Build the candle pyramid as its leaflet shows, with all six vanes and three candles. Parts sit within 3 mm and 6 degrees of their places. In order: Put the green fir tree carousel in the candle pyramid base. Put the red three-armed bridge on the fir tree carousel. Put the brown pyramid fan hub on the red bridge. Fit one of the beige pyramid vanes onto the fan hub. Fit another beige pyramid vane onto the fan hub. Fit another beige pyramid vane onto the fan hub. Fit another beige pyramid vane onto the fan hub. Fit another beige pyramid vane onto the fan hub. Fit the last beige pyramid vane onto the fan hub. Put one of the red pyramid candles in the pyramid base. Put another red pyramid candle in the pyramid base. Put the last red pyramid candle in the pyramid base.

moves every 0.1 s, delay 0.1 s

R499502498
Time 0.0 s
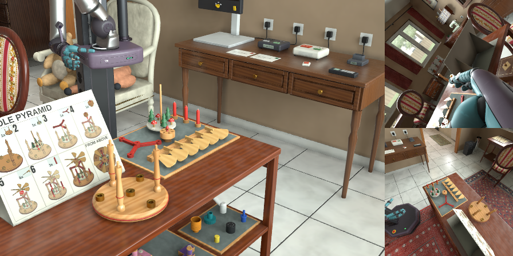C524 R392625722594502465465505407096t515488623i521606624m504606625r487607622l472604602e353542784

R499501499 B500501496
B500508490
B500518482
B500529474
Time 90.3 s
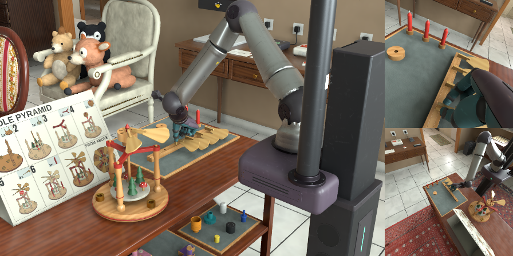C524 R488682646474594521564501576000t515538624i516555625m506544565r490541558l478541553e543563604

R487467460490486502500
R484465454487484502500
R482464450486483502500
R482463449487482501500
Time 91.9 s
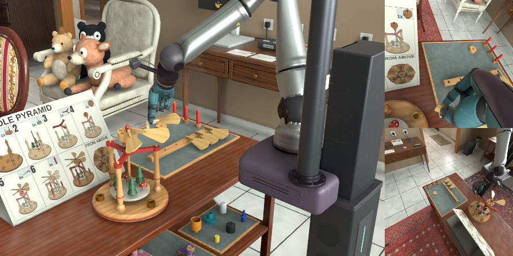C524 R468640589480596480481516597000t515539624i516555625m506544565r490542557l479541553e563537580

R491478469507478505500e500503505
R491478469507478506500
R492478469506478507500
R492477470506478507500
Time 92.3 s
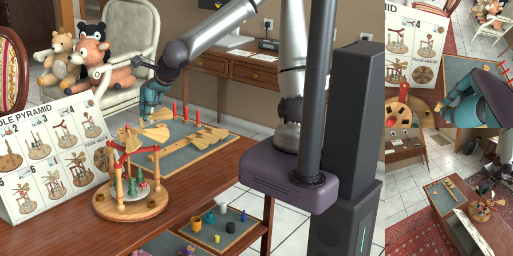C524 R464633578480597483456507590000t515538624i516555625m506544565r490542557l479541553e567534575

R493480471505480507500
R494485475504482506500
R497494481502487505500
R499503488501492504500
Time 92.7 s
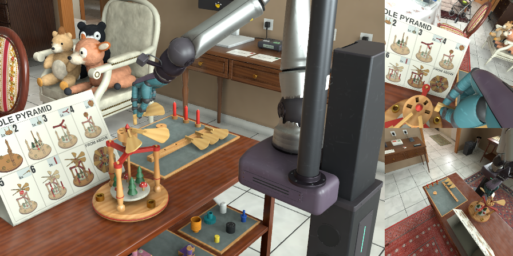C524 R461627569477596485436497577000t515538624i516555625m506544565r490542557l479541553e571532571

R501507494500496502500
R502506498500498501500
hold
hold
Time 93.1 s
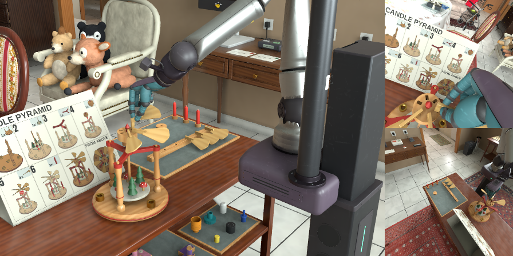C524 R460628566476596484430495571000t515538624i516555625m506544565r490542557l479541553e570533571

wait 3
R503497500
R503496500
hold
hold
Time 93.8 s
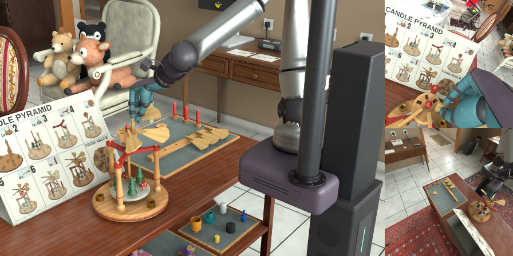C524 R460628566476596484430495571000t515538624i516555625m506544565r490542557l479541553e570533571

hold
R503498499501501502500
R503498499501502503500
R503499498501503503500
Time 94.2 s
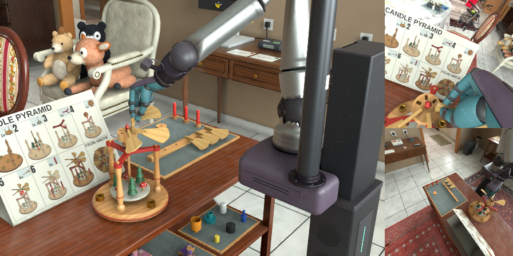C524 R460628566475596484431494572000t515538624i516555625m506544565r490542557l479541553e570532571

R503499498501504503500
R503500498
R503501499
R502501500
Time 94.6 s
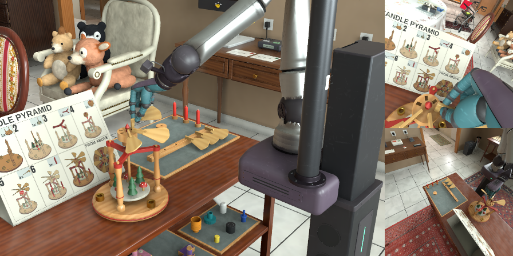C524 R460629566472595486434491574000t515538624i516555625m506544565r490542557l479541553e569532568

R502502500
R502502500
R503502499
hold
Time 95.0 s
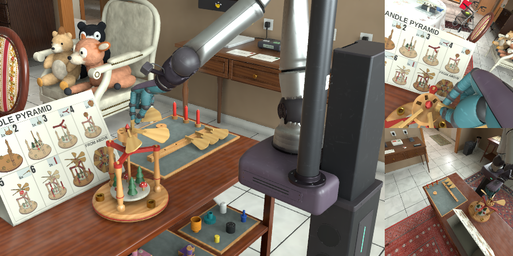C524 R460630566472595487434491574000t515538624i516555625m506544565r490542557l479541553e568532569

hold
hold
hold
R501503500500500500500
R501507500499500499500
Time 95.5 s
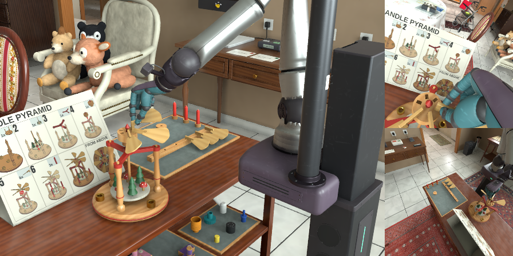C524 R460630566472595487434491574000t515538624i516555625m506544565r490542557l479541553e568532569

R501509500499502499500
R502508500499505499500
R504505497499512500500
R505502495499517500500
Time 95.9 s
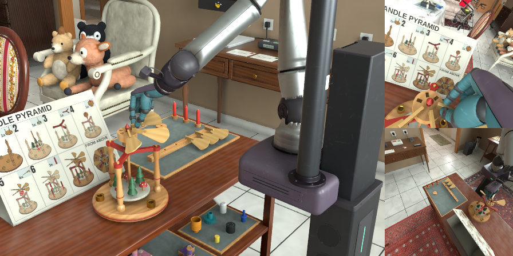C524 R460633566473595486435492576000t515538624i516555625m506544565r490542557l479541553e565533572

R506500493500521500500
R506499492500523500500
R505499492500524500500
R504499492500524500500
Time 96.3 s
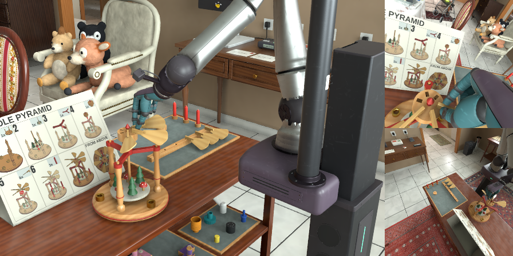C524 R461634564471595492454493588000t515538624i516555625m506544565r490542557l479541553e560534571

R504500492500524500500
R504500492500524500500
R503500492500523500500
R502500492500523500500
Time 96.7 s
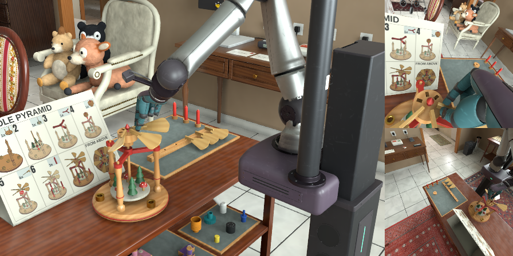C524 R462634562469595501481493598000t515538624i516555625m506544565r490542557l479541553e551536570

R501500492500523500500
R501500492500524500500
R501500492500524500500
R501500492500523500500
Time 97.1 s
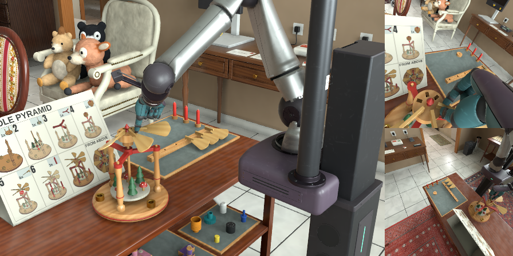C524 R462634560471595509508493599000t515538624i516555625m506544565r490542557l479541553e541539569

R501500493500519500500
R501500494500514500500
R501500496500509500500
hold
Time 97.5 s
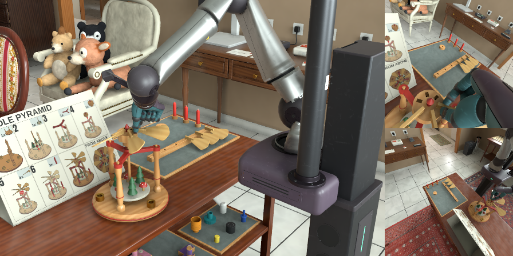C524 R462634558474595516531493595000t515538624i516555625m506544565r490542557l479541553e533543567

hold
R501501500500500500500
hold
hold
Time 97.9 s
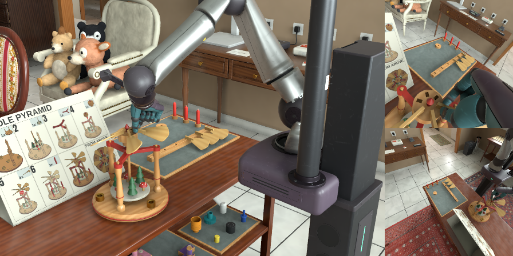C524 R462634558475595517535493593000t515538624i516555625m506544565r490542557l479541553e531544566

R502500499
Rt501503499i501496499
Rt499500500i500499500
Rt500498500i500502500
Rt500496500i499504500
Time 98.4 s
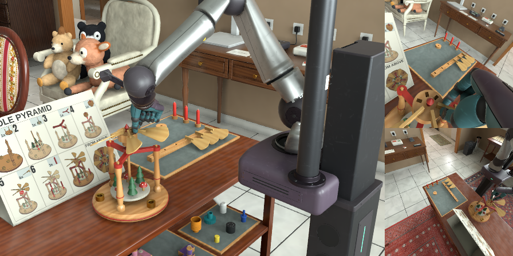C524 R462634558475595517535493594000t515537625i517556626m506544565r490542557l479541553e531544566

Rt501493500i499508500m500500502r500500502l500500502
Rt500494500r500500503l500500503
Ri499504500m500497505r500500504l500499503
Rm500498505r500498505l500500503
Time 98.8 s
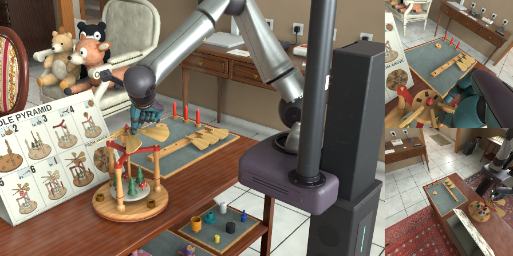C524 R462634558475595517535493594008t515531624i516563626m506544567r490542560l478541555e531544566

R502497500l500500502
R502491500m500500502r500498503l500500502
R503486503m500500502r500500502
R506485510500501500500m500501502r500500502
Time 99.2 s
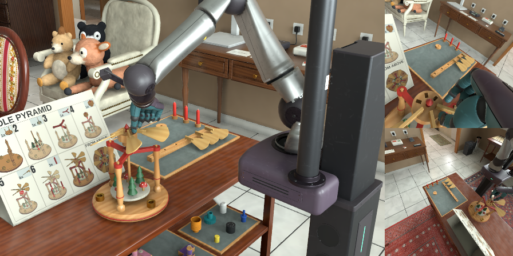C524 R462632558475595517535493594008t515530624i515564626m506542571r490540565l478540558e532543566

R511493521499502501500l501499501
R517505533499504501500m500501501
R522516544499505501500m500501501
R525522551499506501500m500501501l500500501
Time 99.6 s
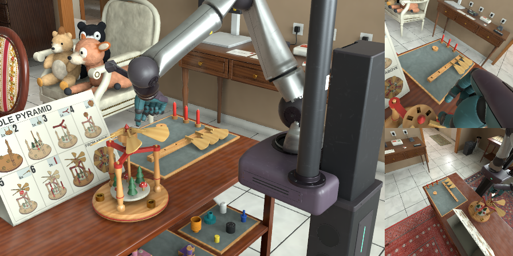C524 R465631566474595517537493592008t515530624i515564626m507543573r490540566l479539559e538540568

R527525555499506501500e510506527
R528526556499506501500
R528526556499506501500
R528526556500506501500
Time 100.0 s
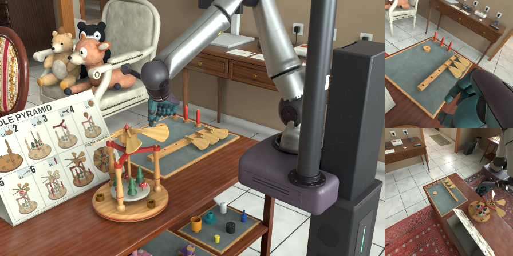C524 R473639585475595518544495590009t515530624i515564626m507543574r490540566l478539560e545539573

R528526557500506502500
R528526557499506502500
R528526557499506502500
R528526557499506501500
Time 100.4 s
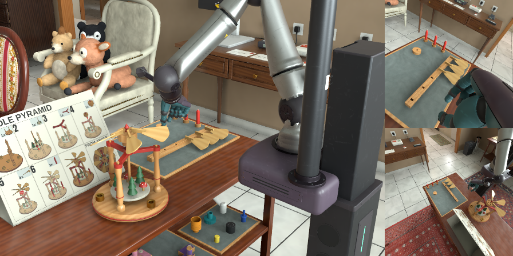C524 R482648605474595519550497586009t515530624i515564626m507543574r490540566l478540560e550540579

R528527557500506501500
R528526557500506501500
R528526556500506502500e501525538
R528526557500506502500
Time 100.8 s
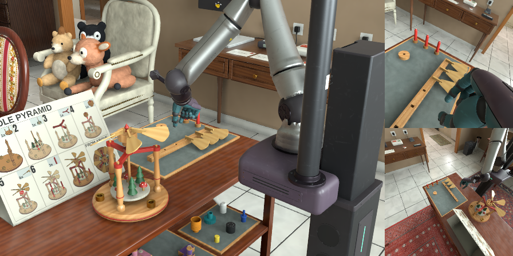C524 R490657625475595520556498583009t515530624i515564626m507543574r490540566l478540560e553543586

R528526557500506502500
R527527557500506502500
R523528552500506501500
R517532545500505501500
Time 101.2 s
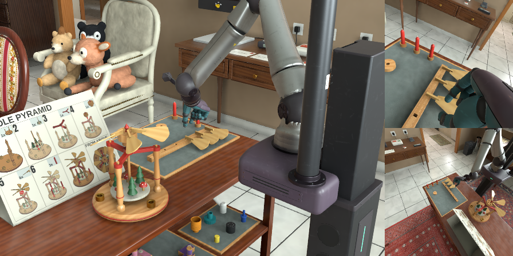C524 R499666644474594521562499578009t515530624i515564626m507543574r490540566l478540560e556549596

R509531533
R502527520500502501500
R499518509
R499510503
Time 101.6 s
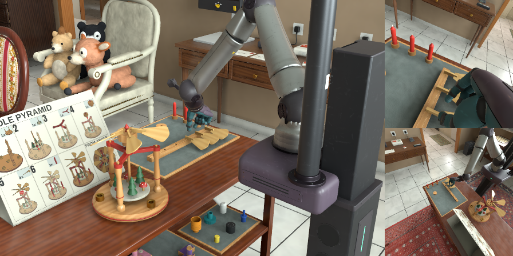C524 R502676656475594521565500576009t515530624i515564626m507543574r490540566l478540560e555557604

hold
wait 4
R501501498
R500502498
hold
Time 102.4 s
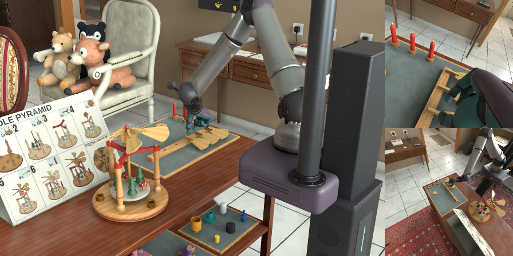C524 R501678656474594522565500576009t515530624i515564626m507543574r490540566l478540560e554559606

hold
R501500499
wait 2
R499504501
R498509502
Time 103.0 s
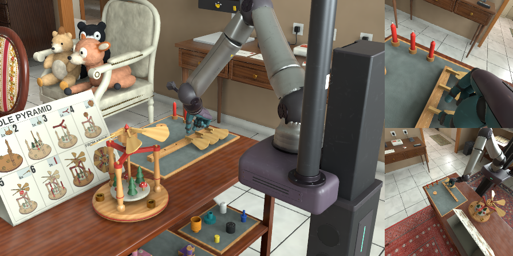C524 R501678656474594522565500576009t515530624i515564626m507543574r490540566l478540560e553559606

R495517504500499500500
R494521505
R495520505
R497516503
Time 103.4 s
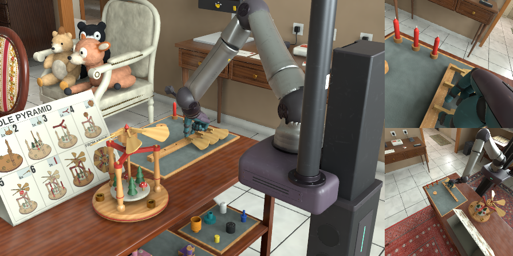C524 R499683658474594521565500576009t515530624i515564626m507543574r490540566l478540560e551563608

R499510501
hold
hold
Rt500505500i501494500
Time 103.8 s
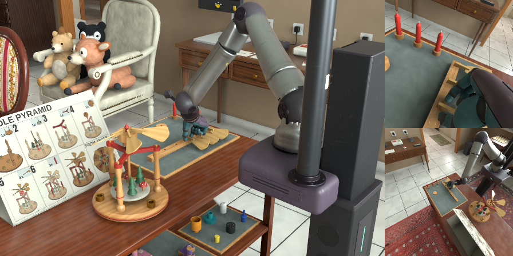C524 R498687658474594521565500576009t515530624i515564626m507543574r490540566l478540560e549566610

hold
Rt500505500i501494500
Rt500505500i501494500
Rt500504500i500494500
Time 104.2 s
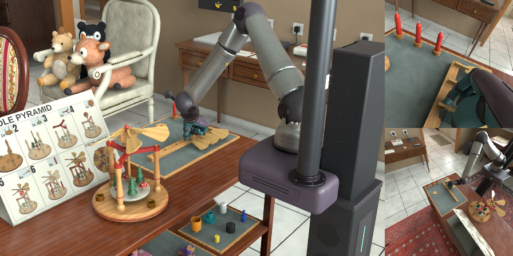C524 R498687658474594521565500576000t515535624i516557626m507544574r490540566l478540560e549566610

Rt500505500i500494499
Rt500502499
Rt501507498i502492497m500500498r500500498l500500498
Rt501508497i502492497m500500497r500500497
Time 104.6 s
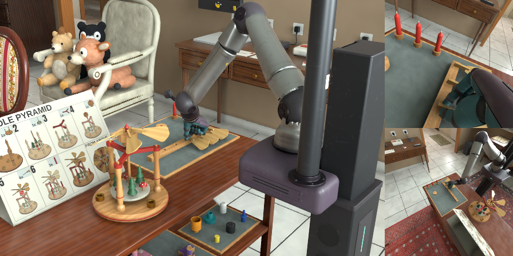C524 R498687658474594521565500576000t515537625i516555626m507544574r490540566l478540560e549566610

Rt501509497i502491497m500500497r500500497l501500497
Rm500500497r500500497
Rt500508498i501490497m500500497r500500497l501501498
Rt500507498m500500497r500500497l500500498
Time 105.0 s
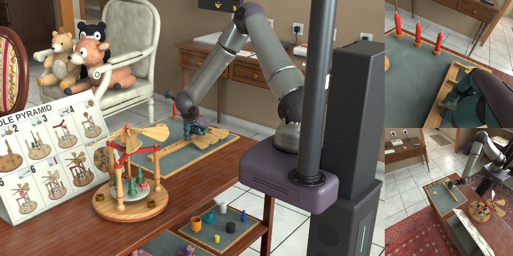C524 R498687658474594521565500576000t515538624i517555626m507544570r490540562l479540556e549566610

hold
Rm500500497r500501497l500500498
R501496499
R501490499
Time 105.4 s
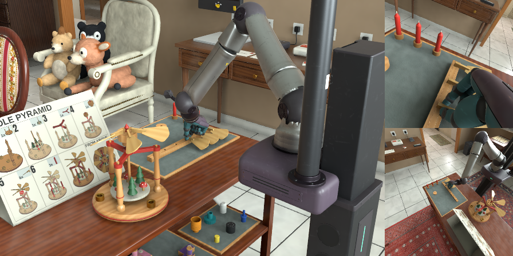C524 R498687658474594521565500576000t515538625i517554626m507544566r490541559l479540554e549566610

R500482496500499500500m500501499r499501499l500501499
R498476491499496499500
R493472481497491498500
R488471470495485498500
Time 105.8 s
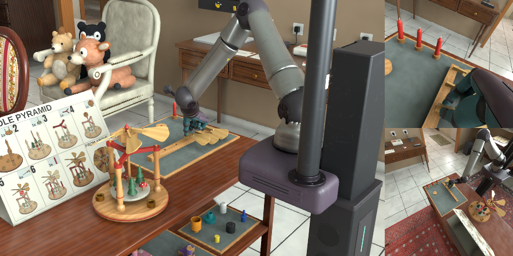C524 R498680657475595520563500578000t515538625i517554626m507545565r490542558l478541553e551562608

R483471461493481497500e507487491
R481471456492479496500e507488491
R480470454492478495500
R480470453493477495500
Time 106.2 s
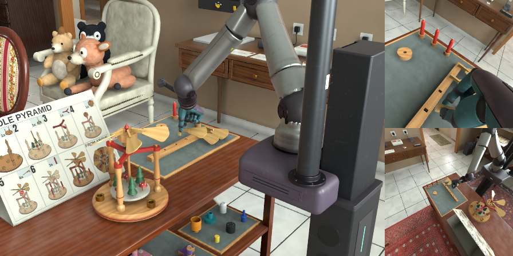C524 R492671643476597507545505589000t515538625i517554626m507545565r490542558l478541553e555554601

R479470451494476494500
R479470451494476494500
R478470450495476495500
R478469449497476496500t502508498i501491497r500501499
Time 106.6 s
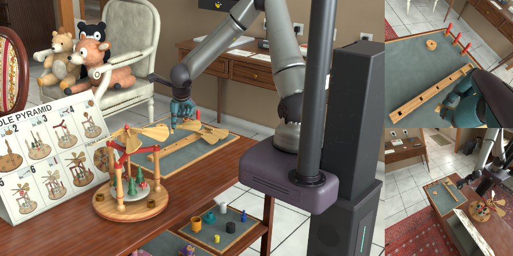C524 R485660627483598494519509598000t515538625i517554626m507545565r490542558l478541553e559546594

R478469448498476497500
R478468447500476499500
R478468447500475500500
R478468447501475501500
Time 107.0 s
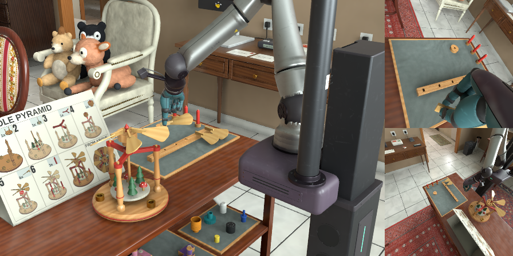C524 R477650609488599489491510599000t515537625i516554626m507545565r490542557l478541553e561540586

R479468448502476503500
R480469449503476505500
R481468449503476506500
R481468449503476507500e501500501
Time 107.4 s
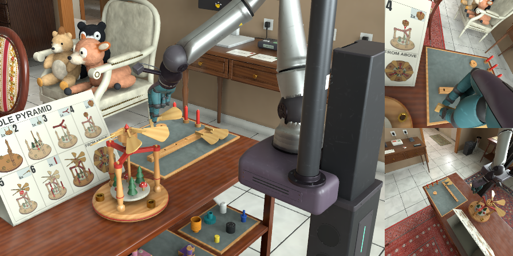C524 R470639591489599489463507593000t515537625i516554626m507545565r490542557l478541553e564536578

R482469450502477508500e501502504
R482469451501477508500e500503507
R484473456501479507500
R487479463500483506500
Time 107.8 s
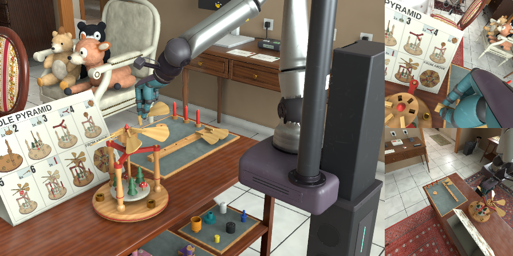C524 R463629574484598488439500579000t515537625i516554626m507545565r490542557l478541553e568533572

R492490474500488505500
R496502485500493504500
R500507493500496502500
R501506498
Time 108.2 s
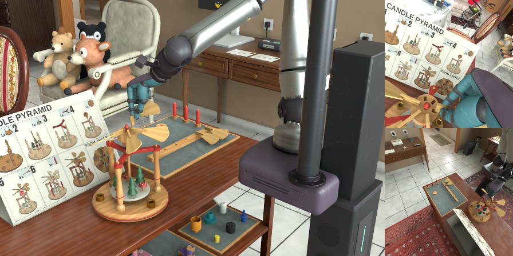C524 R459627566481597486429496570000t515537625i516554626m507545565r490542557l478541553e569532571

R502502499
hold
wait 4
R503498500
R504497500
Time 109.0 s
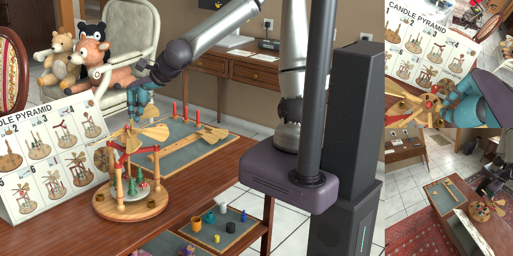C524 R459628565481597486428496569000t515537625i516554626m507545565r490542557l478541553e567533572

hold
hold
hold
R502498500499502501500
R502499500499503502500
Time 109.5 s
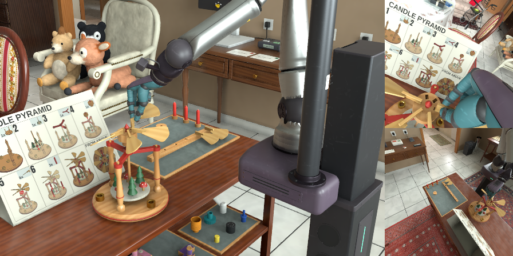C524 R459628566481597486428496569000t515537625i516554626m507545565r490542557l478541553e568533571

R502499500499504503500
R503499499499504503500
R502500499
R502501499500502501500
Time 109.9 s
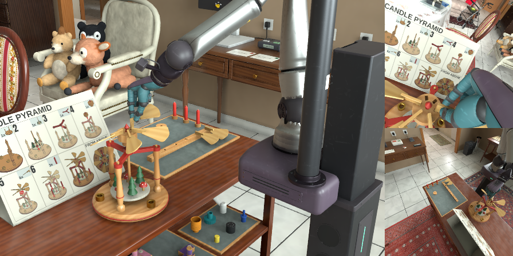C524 R459628566479597485431496572000t515537625i516554626m507545565r490542557l478541553e568532570

R502502500
R503502500
R503502500
hold
